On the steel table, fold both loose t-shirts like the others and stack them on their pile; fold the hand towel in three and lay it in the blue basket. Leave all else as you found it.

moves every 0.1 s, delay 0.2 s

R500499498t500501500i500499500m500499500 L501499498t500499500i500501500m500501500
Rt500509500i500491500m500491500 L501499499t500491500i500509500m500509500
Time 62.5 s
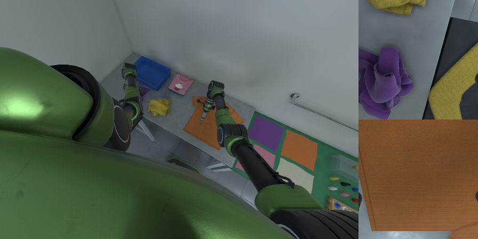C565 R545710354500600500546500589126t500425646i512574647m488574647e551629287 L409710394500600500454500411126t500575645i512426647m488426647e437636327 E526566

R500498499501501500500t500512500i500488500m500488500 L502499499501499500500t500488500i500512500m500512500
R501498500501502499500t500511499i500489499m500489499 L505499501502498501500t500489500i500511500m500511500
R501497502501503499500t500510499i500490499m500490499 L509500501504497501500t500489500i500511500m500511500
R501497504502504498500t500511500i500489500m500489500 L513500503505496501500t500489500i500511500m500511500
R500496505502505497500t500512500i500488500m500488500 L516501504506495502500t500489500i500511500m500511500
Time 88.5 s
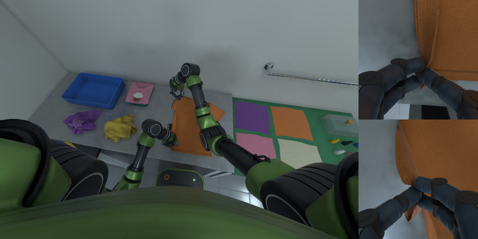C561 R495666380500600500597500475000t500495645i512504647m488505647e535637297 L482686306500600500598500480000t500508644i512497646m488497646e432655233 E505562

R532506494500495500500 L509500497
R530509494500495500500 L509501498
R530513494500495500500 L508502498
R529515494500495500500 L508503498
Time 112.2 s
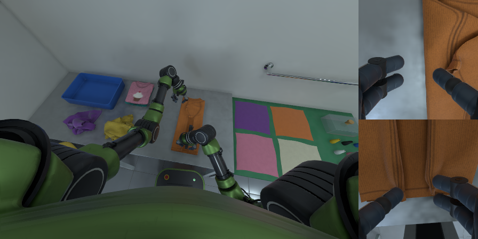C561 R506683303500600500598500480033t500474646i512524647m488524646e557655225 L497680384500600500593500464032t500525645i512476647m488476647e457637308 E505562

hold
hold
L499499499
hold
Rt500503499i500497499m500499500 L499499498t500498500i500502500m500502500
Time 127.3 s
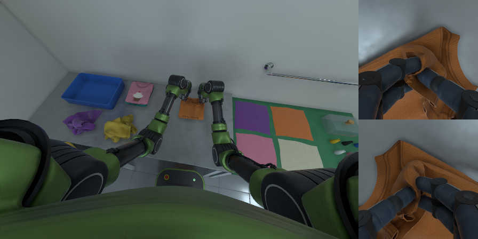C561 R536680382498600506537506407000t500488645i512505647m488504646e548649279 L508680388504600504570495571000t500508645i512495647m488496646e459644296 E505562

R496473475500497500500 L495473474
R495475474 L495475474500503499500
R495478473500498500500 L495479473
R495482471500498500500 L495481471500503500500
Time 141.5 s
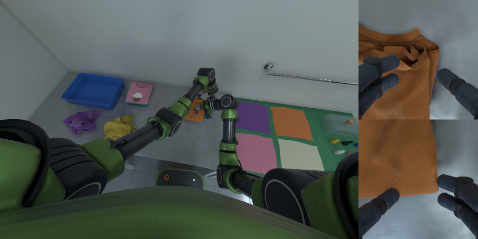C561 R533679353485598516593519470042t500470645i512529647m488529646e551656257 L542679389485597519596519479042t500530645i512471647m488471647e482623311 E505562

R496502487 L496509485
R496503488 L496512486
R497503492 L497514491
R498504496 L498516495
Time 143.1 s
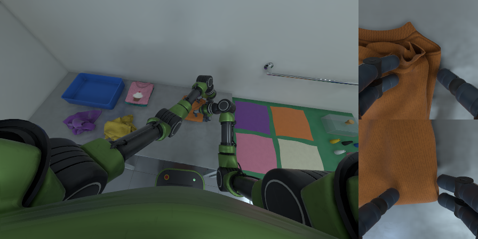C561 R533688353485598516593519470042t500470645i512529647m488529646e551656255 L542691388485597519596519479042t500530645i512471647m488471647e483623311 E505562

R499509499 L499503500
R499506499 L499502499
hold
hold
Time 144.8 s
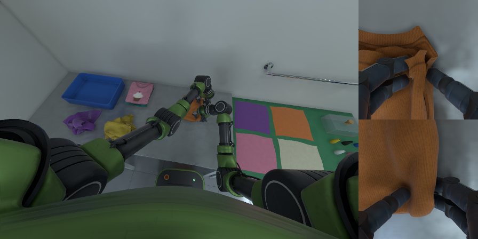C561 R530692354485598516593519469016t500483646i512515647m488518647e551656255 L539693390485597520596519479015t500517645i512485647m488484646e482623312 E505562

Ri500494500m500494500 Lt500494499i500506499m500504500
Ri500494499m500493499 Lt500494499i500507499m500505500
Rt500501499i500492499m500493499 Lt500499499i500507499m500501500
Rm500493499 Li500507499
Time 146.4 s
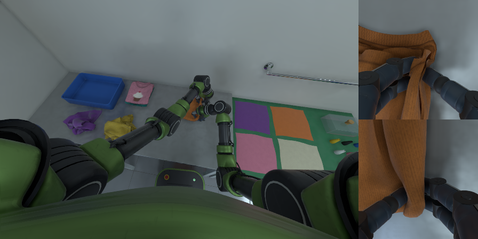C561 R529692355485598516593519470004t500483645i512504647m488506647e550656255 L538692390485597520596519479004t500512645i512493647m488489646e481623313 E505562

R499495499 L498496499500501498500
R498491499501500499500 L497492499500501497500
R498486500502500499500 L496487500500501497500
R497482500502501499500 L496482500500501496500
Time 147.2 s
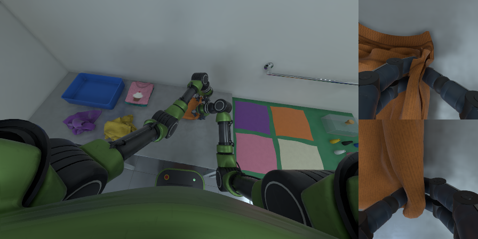C561 R528686355487597519593519469004t500483645i512503647m488506647e550656255 L537686390491598520596513477003t500512645i512493647m488490646e477628310 E505562

R492469500504501498500 L492468500500502493500
R492469499504501498500 L491468500500502493500
R491468499503501498500 L491468500501502493500
R490468499503502498500 L491468499501503493500
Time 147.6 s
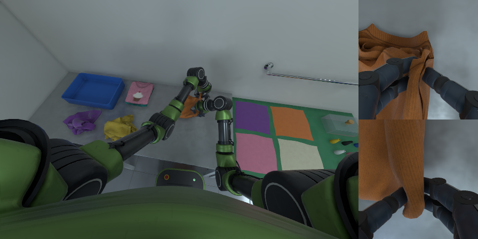C561 R526675355490597523594517469004t500483645i512503647m488506647e549656257 L535675391500598520597505475003t500512645i512493647m488490645e474630310 E505562

R489467499503502498500 L490468499501503493500
R488467499503502498500 L490467498501504493500
R487467498503502499500 L489467498501504493500
R486468498503502499500 L489467497502504493500
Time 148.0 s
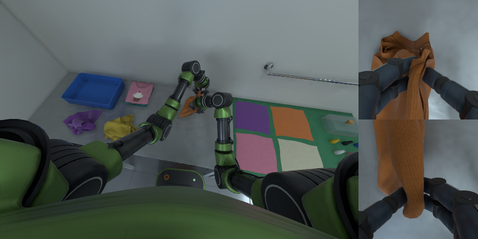C561 R523666355492596526593516468004t500483645i512503647m488506647e549655259 L532666391508597521596498472003t500512645i512493647m488490645e471631310 E505562

R485468497504502499500 L489469496502504493500
R485470497503502498500 L488470496502504494500
R486473497503502498500 L489473496501503494500
R488476497502502499500 L491476497501503495500
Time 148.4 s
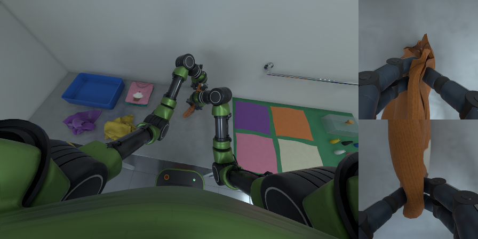C561 R518654355495595531593516467004t500483645i512503647m488506647e547654264 L529654390518596523594490467003t500512645i512493647m488490645e467633310 E505562

R490480497502502499500 L492481497501502496500
R492484498 L494485497501502497500
R494489498 L496489497
R496492498501500500500 L497493498500501498500
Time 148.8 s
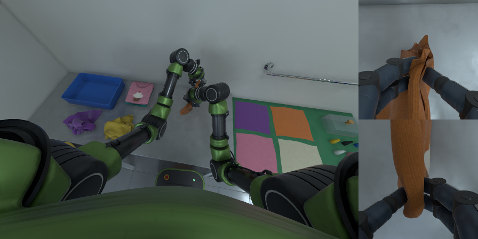C561 R515646355497594533592515465004t500483645i512503647m488506647e545653267 L526646389524594523592485464003t500512645i512493647m488490645e465633311 E505562

hold
L499497499
hold
hold
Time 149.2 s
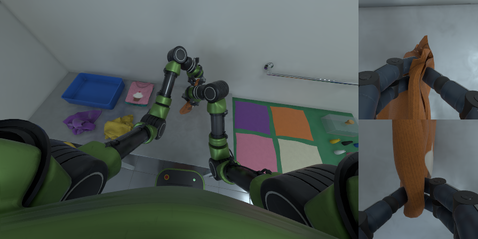C561 R513643355497594534592515465004t500483645i512503647m488506647e544653268 L525644389526594523591484463003t500512645i512493647m488490645e465633311 E505562

hold
hold
hold
hold
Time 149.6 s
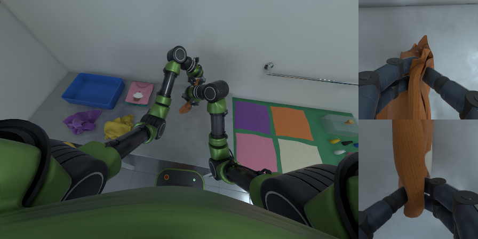C561 R513643355497594534592515465004t500483645i512503647m488506647e544653268 L525643389526594523591483463003t500512645i512493647m488490645e465633311 E505562

L501500499
hold
hold
hold
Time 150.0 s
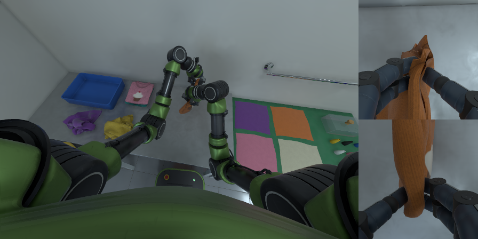C561 R513643355497594534592515465004t500483645i512503647m488506647e544653268 L525643389526594523591483463003t500512645i512493647m488490645e465633311 E505562

hold
hold
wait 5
B503505503
B509515508
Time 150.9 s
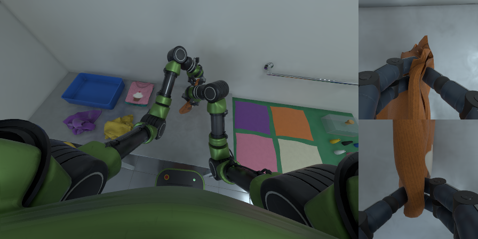C561 R513643355497594534592515465004t500483645i512503647m488506647e544653268 L525644389526594523591483463003t500512645i512493647m488490645e465633311 E505562

R497500500500500499500 B516527515
B522537521
B526546526
B529551528
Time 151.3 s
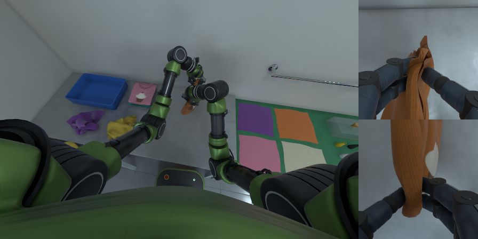C561 R512643356497594534592516465004t500483645i512503647m488506647e539653272 L524643390526594523592484463003t500512645i512493647m488490645e459633314 E505562

B530553529
B529551529
B526547527
B523540523
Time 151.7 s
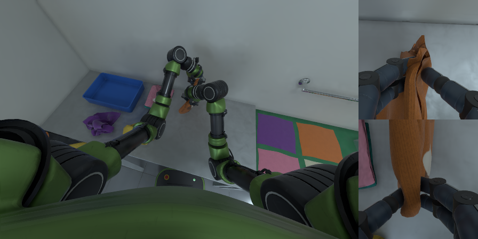C561 R513644354498594534592515465004t500483645i512503647m488506647e541653270 L525644389526594523591483463003t500512645i512493647m488490645e462633312 E505562

B517530517
B511518510
hold
hold
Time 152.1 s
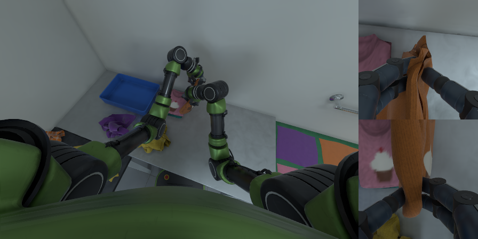C562 R514644354499594534592514464004t500483645i512503647m488505647e546653267 L526644388527594523591483463003t500512645i512493647m488490645e466633310 E505562

hold
hold
hold
hold
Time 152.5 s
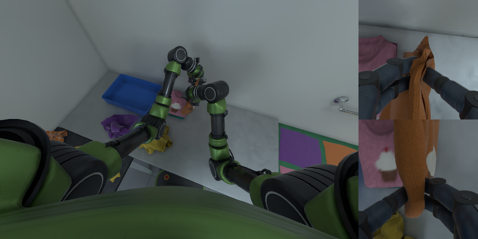C561 R513643354498594534592515465004t500483645i512504647m488505647e543653268 L525643389526594523591484463003t500512645i512493647m488490645e464633311 E505562

hold
hold
hold
hold
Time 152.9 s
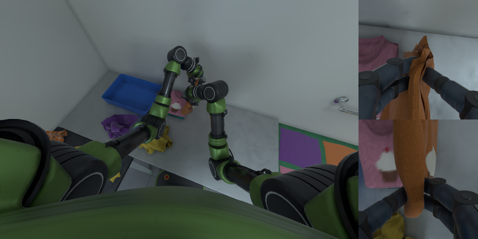C561 R513644355498594534592515464004t500483645i512504647m488505647e544653268 L525644389526594523591483463003t500512645i512493647m488490645e465633311 E505562

hold
hold
R500500499 L499500499
R501501498500499500500 L499501499500499500500
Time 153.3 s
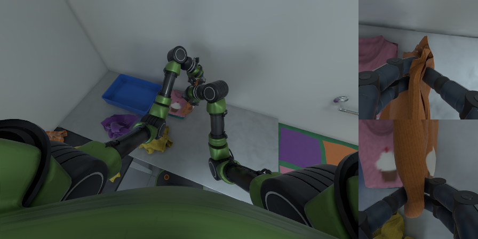C561 R513644355498594534592515465004t500483645i512504647m488505647e544653268 L525644389526594523591483463003t500512645i512493647m488490645e465633311 E505562

R503503498 L499503499
R504505498500498500500 L498504499500498500500
R505507498500497500500 L497507500500497500500
R504508498500496500500 L496509500500496500500
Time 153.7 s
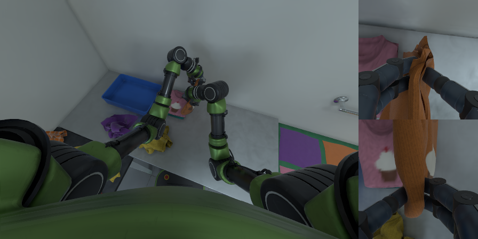C561 R514644354498594534593515465004t500483645i512503647m488505647e544653268 L525644389526594523592484464003t500512645i512493647m488490645e465633311 E505562

R504510498499495500500 L494510500499495500500
R503510499499495501500 L492510501499495500500
R502510499499495501500 L491509502499495500500
R501509500500495500500 L490509502500495500500
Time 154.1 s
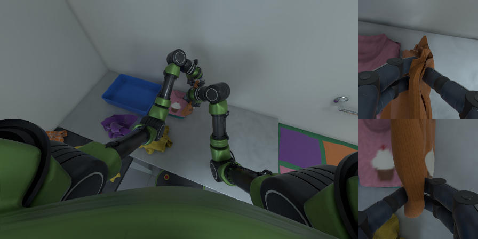C561 R515647354496594533594515470004t500483645i512503647m488505647e546654266 L523647389525594524593483468003t500512645i512493647m488490645e463635309 E505562

R497507501499497499500 L489507502500497500500
R494505502499499499500 L486505503499499499500
R487504504499501499500 L484504505499501499500
R482503506499502499500 L482504506499502498500
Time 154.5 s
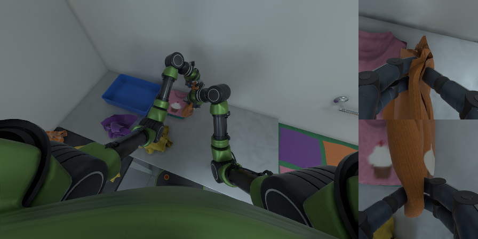C561 R515651355494595532595514474004t500483645i512503647m488505647e546654265 L520651391524594524595483473003t500512645i512493647m488490645e461636308 E505562

R476503507499502499500 L481503506499502498500
R473502508499502499500 L479502507498502498500
R472503508499502499500 L479502507
R471502509499502499500 L479502508499502499500
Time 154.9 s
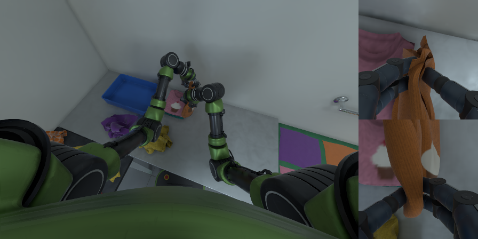C561 R509652357496595530595513472004t500483645i512503647m488505647e543653268 L514652393526594522594481471003t500512645i512493647m488490645e458636309 E505562

R472503508499501499500 L480503507499502499500
R475503508499501499500 L481504506
R484502505 L487502504499501499500
R492501502
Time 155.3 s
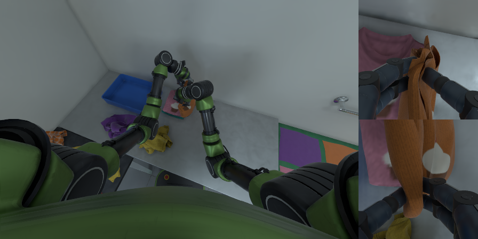C561 R500653360498596529595511470004t500483645i512503647m488505647e539651272 L507653396528594520593479470003t500512645i512493647m488490645e455635312 E505562

hold
hold
hold
hold
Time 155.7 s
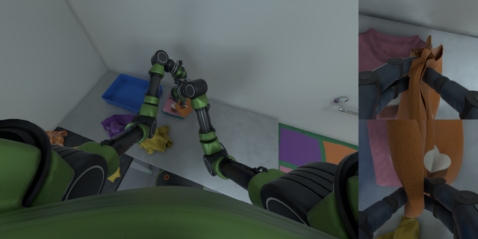C561 R497654362499596528595510469004t500483645i512503647m488505647e538650273 L505654397528594519593478469003t500512645i512493647m488490645e454635312 E505562

hold
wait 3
R493502501499501499500 L494502501500500499500
R486504504 L488505503499501499500
R480507506499502499500 L483508505
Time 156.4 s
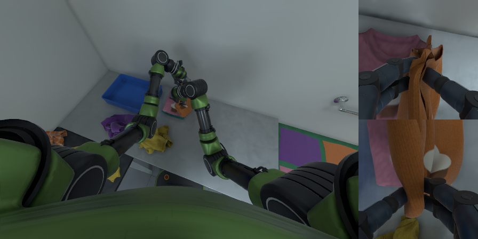C561 R497654362499596528595510469004t500483645i512503647m488505647e538650273 L505654397528594519593478469003t500512645i512493647m488490645e454634312 E505562

R478509507499502499500 L482509506499502499500
R478510507499502499500 L482510506499502498500
R479511506499501499500 L483511506498502498500
R482512506499501499500 L484512506
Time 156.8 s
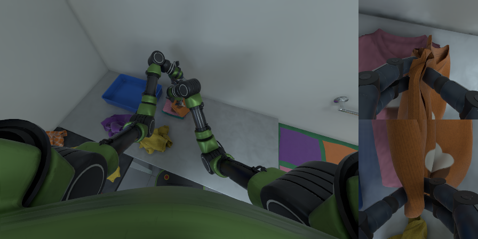C561 R489657365501596526594508466004t500483645i512503647m488505647e535649276 L499657399530594517592476468003t500512645i512493647m488490645e451634313 E505562

R483512506499501499500 L486512505499502499500
R485512505499502499500 L488512505499502499500
R487512504499502499500 L489512504499502499500
R489513504499502499500 L491513503499501499500
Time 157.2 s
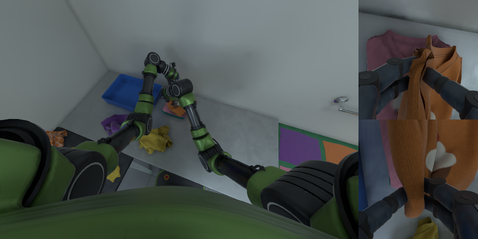C561 R483662367503597525593506465004t500483645i512503647m488506647e532647278 L494662402532593515590474466003t500512645i512493647m488490645e449633315 E505562

R490513504499501499500 L492513503499501499500
R491513503499501499500 L493513503499501499500
R491514503499501499500 L493514503499502499500
R492515503499502499500 L494515503499502498500
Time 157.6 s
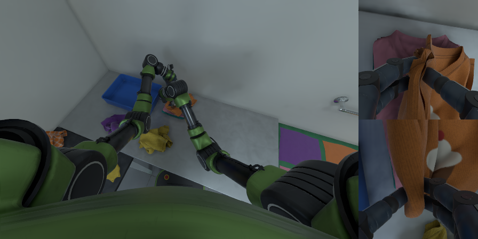C561 R480666369505597523593504463004t500483645i512503647m488506647e530646279 L491666403534593513590472465003t500512645i512493647m488490645e447632317 E505562

R493515503499502499500 L494515502
R494515503499501499500 L495516502498501499500
R495515502499501499500 L496515502498501499500
R497515502499501499500 L497514502499501499500
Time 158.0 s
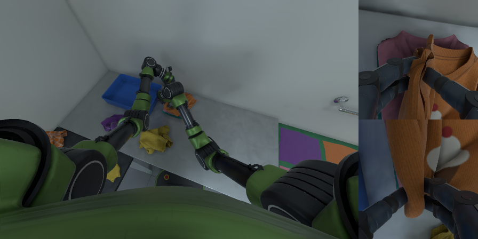C561 R477672370507598521592502461004t500483645i512503647m488506647e529646280 L489672404536593511588470464003t500512645i512493647m488490645e446630318 E505562

R498514501 L498513501499501499500
R499512500499501500500 L499512500
R499509500 L500509500500501499500
R500506499 L501506500
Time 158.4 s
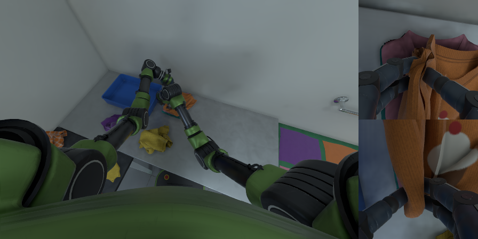C561 R476677371508598520592501460004t500483645i512503647m488506647e528645280 L488677405537593509588469463003t500512645i512493647m488490645e446628320 E505562

R501504500500501500500 L501503500500501500500
hold
L501500499
hold
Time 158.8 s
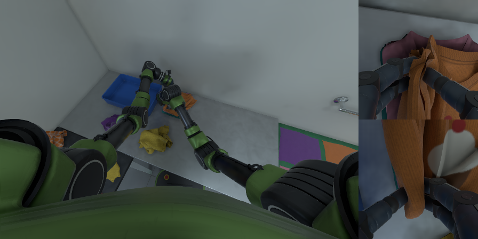C561 R476679371508598519591501459004t500484645i512504647m488506647e528645280 L488679406537592508587468462003t500512645i512493647m488490645e446627321 E505562

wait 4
L501500498
hold
hold
L501499499
hold
hold
L501499499
R501499499 L501498499
R501497498500499500500 L501497499
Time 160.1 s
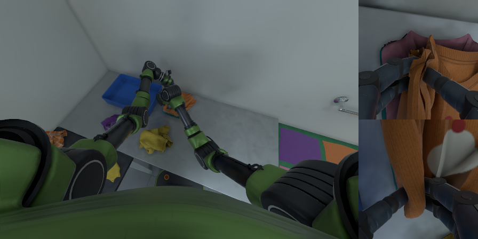C561 R476679371508598519591500459004t500484645i512504647m488506647e528645280 L488679406537593508587468462003t500512645i512493647m488490645e446627321 E505562

R502494498 L502493498500499500500
R504489497501499500500 L502489498
R507483497501498501500 L503485497501498501500
R509478496502498502500 L504480497502498502500
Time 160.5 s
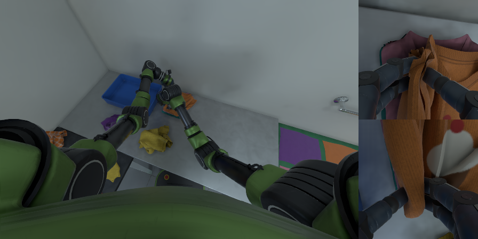C561 R476677371508598519592500460004t500484645i512504647m488506647e528645280 L488678405537593508587468463003t500512645i512493647m488490645e446628321 E505562

R512474495502497502500 L507477496502497502500
R514472494502497502500 L508475496502497502500
R516472494502497502500 L510475495502496502500
R517473494502496502500 L510475495502497502500
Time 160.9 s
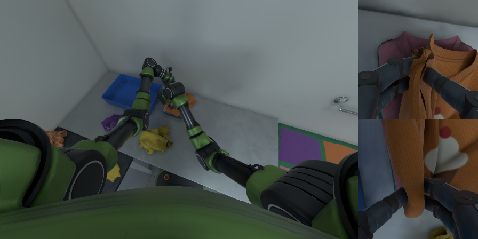C561 R480669370505597522593503463004t500483645i512504647m488506647e530646279 L490671405535593511589471465003t500512645i512493647m488490645e447630318 E505562

R519475493502496502500 L512477494502497502500
R520477493502496502500 L512478494502497502500
R520479493502497502500 L514480494502496502500
R521480493502497502500 L514482494502496502500
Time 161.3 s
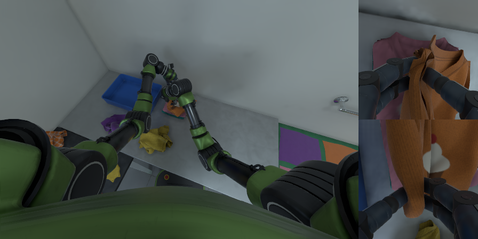C561 R486661368502597525594507467004t500483645i512504647m488506647e533647278 L493663403532594515591474468003t500512645i512493647m488490645e449632316 E505562

R522482491502497502500 L516484494502496502500
R524483491503496502500 L517485493502497502500
R526484491503496502500 L520485492503497502500
R528485491503497502500 L522486491503497503500
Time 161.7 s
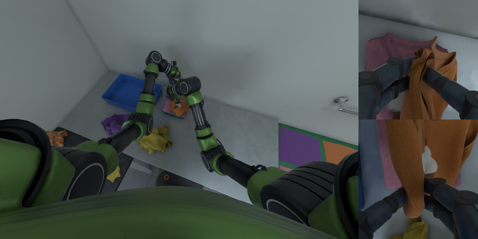C561 R493655365498596527595510471004t500483645i512503647m488506647e536649276 L498657401529594519593477471003t500512645i512493647m488490645e451633314 E505562

R528487490502497502500 L523487492503496503500
R527489490502497502500 L523489492
R525491491502497501500 L521492492502497502500
R522493492502498501500 L517494493502497501500
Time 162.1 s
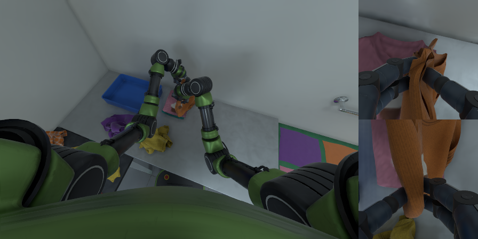C561 R502650362495595530596513475004t500483645i512503647m488506647e541650274 L505653399525594523595481474003t500512645i512493647m488490645e455634312 E505562

R516495494 L514495494502498501500
R512496496 L509497496
R506498497500499500500 L506498497
hold
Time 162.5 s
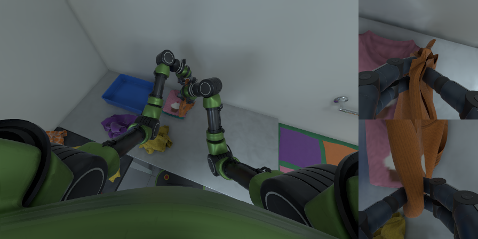C561 R508648360493595532596515477004t500483645i512503647m488506647e543651272 L510651397523594525596483476003t500512645i512493647m488490645e458635311 E505562

hold
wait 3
L499499500
hold
hold
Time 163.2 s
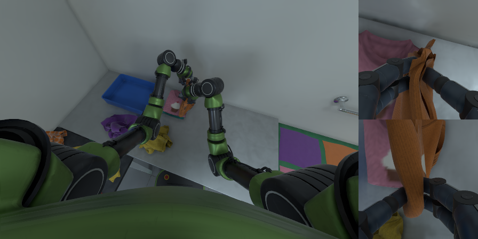C561 R509648360493595532596515478004t500483645i512503647m488506647e543651272 L511651397523594525596483476003t500512645i512493647m488490645e458635311 E505562

L499499499
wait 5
R502500498 L501500499500499500500
R503501498
R506503497500499500500 L502501498
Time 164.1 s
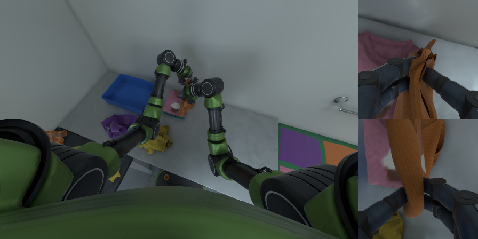C561 R509648360493595532596515478004t500483645i512503647m488506647e543651272 L511651397523594525596483476003t500512645i512493647m488490645e458635311 E505562

R508504497 L503502498500499500500
R510506496500498500500 L503503498
R510507496 L503503498501498500500
R509508496501498500500 L502504498501498500500
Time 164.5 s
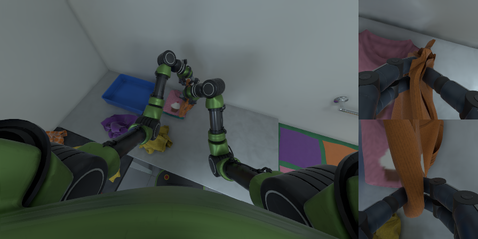C561 R511649359493595531597515478004t500483645i512503647m488506647e545652270 L512652397523594525596483478003t500512645i512493647m488490645e458635310 E505562

R506508497 L501504499500498500500
R502507498500499500500 L499504500
R497506500499500499500 L496504501499500499500
R492505502499501498500 L491504503499501498500
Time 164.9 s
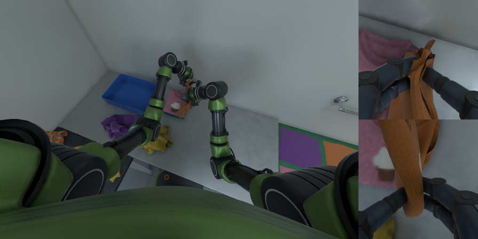C561 R514652359492594532597515481004t500483645i512503647m488506647e546653268 L512653396522594526596483479003t500512645i512493647m488490645e458636309 E505562

R487504504499502498500 L487504504499502498500
R483504505499502498500 L483503505500503498500
R481503505499502498500 L482503505500503498500
R480504505499502498500 L481504506499502498500
